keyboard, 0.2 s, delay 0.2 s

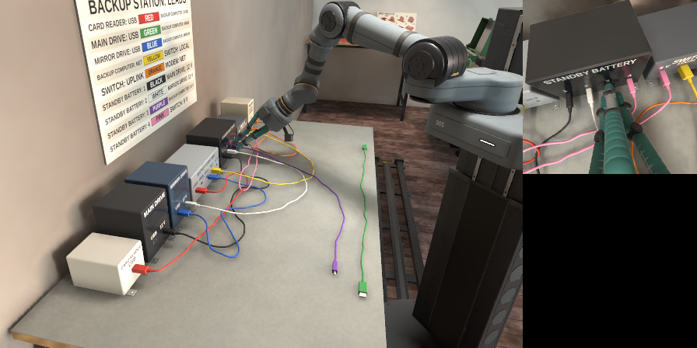R -70 502 1225, -71 68 17, -13 -36 92, 13. Base. Camera 552, 1 45 89, 100 -1 0

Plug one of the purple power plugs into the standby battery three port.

> x13
